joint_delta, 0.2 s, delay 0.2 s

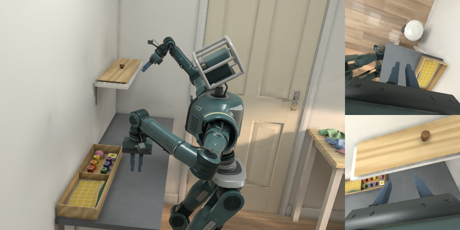R joints 127 86 -79 106 -90 98 22, 407 -461 1254, 64 -3 -77, -6 -100 -1, 59. L joints 102 78 -84 115 -80 105 -51, 369 366 1064, 0 1 -100, 100 1 0, 17. Torso joints 397. Base. Camera 290 1533 1752, -3 -93 -36, -100 0 9

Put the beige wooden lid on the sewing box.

R487469500410482489440500
